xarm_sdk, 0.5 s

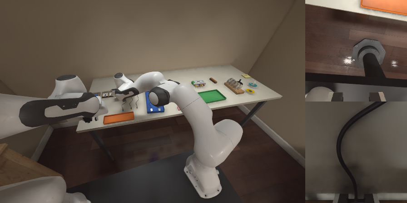R 791 12 20, 28 -2 -96, 7 100 0, 17. L 395 203 204, 0 0 -100, 9 -100 0, 30. Camera -84 -23 720, 70 -20 -68, -28 -96 0
right.set_servo_cartesian([790.6, 12.3, 19.9, -180.0, 16.2, 176.1])
right.set_gripper_position(181)
left.set_servo_cartesian([395.0, 203.3, 204.0, -180.0, 0.0, 5.0])
left.set_gripper_position(319)

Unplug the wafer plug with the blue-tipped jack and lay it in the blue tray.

right.set_servo_cartesian([751.4, 14.0, 106.9, -179.9, 16.0, 176.1])
right.set_gripper_position(1)
left.set_servo_cartesian([394.9, 203.2, 204.0, -180.0, -0.1, 5.0])
